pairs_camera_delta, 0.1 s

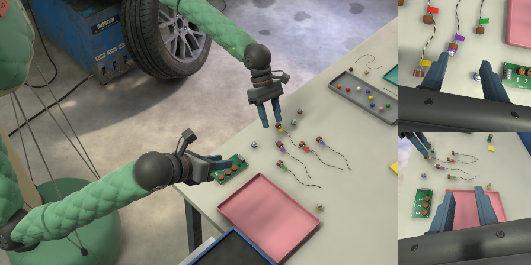R 59 73 1110, 77 -6 63, 63 24 -74, 30. L 234 -37 1412, 26 94 23, -79 34 -50, 47. Camera 1141, -2 -66 -75

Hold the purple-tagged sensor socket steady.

R: position x=+9 y=-10 z=+9 rotation rx=-2.5 ry=+0.8 rz=-0.3 | L: position x=+15 y=+16 z=+10 rotation rx=+9.2 ry=+5.8 rz=+0.6
